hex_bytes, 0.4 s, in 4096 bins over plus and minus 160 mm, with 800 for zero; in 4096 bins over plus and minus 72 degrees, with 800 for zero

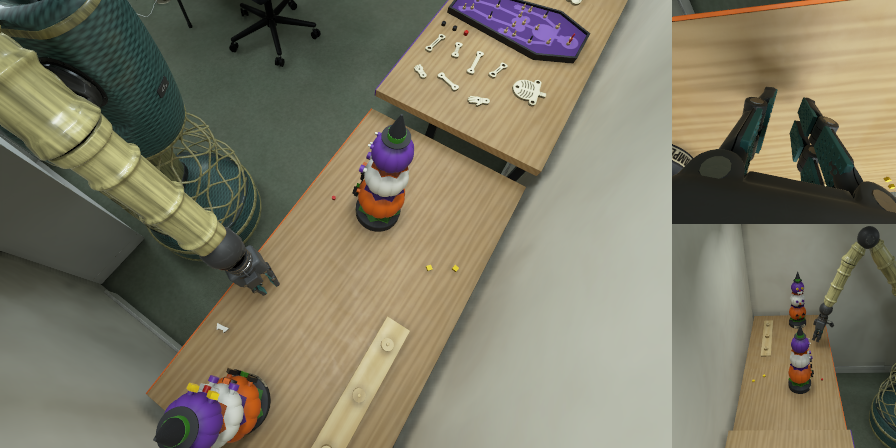R -195 879 201, 21 98 -8, 82 -13 56, 28. Base. Camera 947, -1 92 38, 100 1 0

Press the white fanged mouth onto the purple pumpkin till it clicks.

71F36A6F88548D25BABEE800800800
